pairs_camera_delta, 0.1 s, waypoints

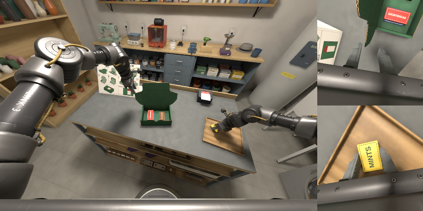R 418 163 777, -13 41 90, 92 -28 26, 41. L -171 -109 743, 17 56 81, 2 82 -57, 36. Base. Head 0 47. Camera 702, 0 -68 -73

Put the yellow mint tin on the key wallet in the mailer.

R: position x=+0 y=-27 z=-29 rotation rx=+0.1 ry=+0.4 rz=+0.4 grip=-4 | L: position x=+0 y=+0 z=+0 rotation rx=+0.3 ry=+0.0 rz=-0.2 | base forward=+0 left=+0 turn_left=+0.1 | head pan=-0.4 tilt=-0.6
